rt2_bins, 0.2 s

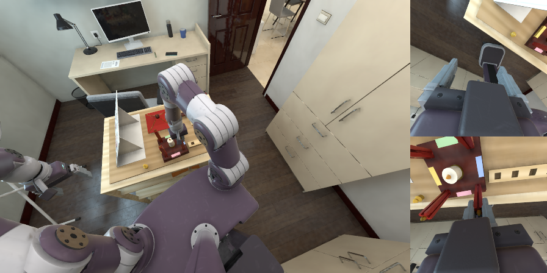R 402 -169 177, 0 0 -100, -24 -97 0, 19. L 392 291 365, 0 0 -100, 0 -100 0, 94. Base. Head -38 60. Camera -5 -40 912, 39 -31 -87, -61 -79 0

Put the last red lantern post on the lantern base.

0 128 128 124 128 128 128 230 128 128 128 128 128 128 0 128 128 128 128 128
